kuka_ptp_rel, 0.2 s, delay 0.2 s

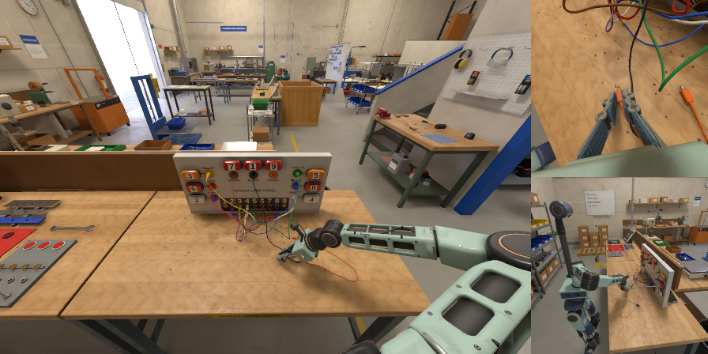R joints 71 75 67 130 -85 29 -14, 440 64 37, 24 51 -83, 91 -42 0, 13. Torso joints 434. Base. Head 0 34. Camera 8 135 729, 83 0 -56, 0 -100 0

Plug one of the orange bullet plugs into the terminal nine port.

PTP_REL {A1 -0.14, A2 6.22, A3 3.15, A4 4.39, A5 -15.72, A6 12.25, A7 22.63}
GRIP(0.0)
